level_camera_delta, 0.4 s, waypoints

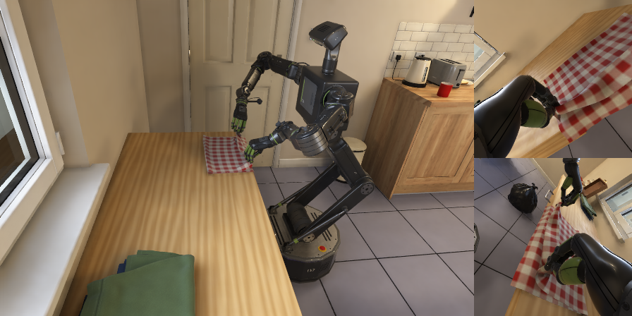R 55 719 1517, -17 97 -16, 8 -15 -99, 0, tips 14 57 117, 22 46 122, 3 59 127, -13 49 122, -28 52 109. L 107 717 1216, -26 96 -1, 96 26 6, 0, tips 12 -53 119, 21 -54 125, 4 -59 126, -12 -50 122, -28 -52 109. Base. Camera 1574, 3 51 86, 100 -5 0

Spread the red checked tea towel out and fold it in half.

R500501500500500500500t506519487i497489494m502484492r500501500l500500500 L501502500t509478486i498521489m500513494r500499500l500500500 B500500500
